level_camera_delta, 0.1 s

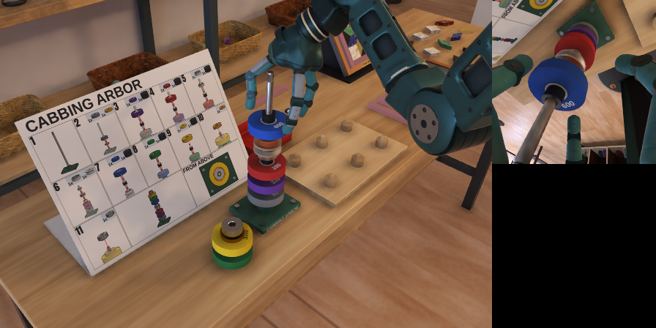R 66 466 757, -21 96 -17, 92 13 -37, 100, tips 0 -58 152, 50 29 152, -50 29 153. Base. Camera 694, 0 61 79, 100 0 0

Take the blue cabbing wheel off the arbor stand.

R499512500500501500501t500499500i500500500m499500500 B500500500
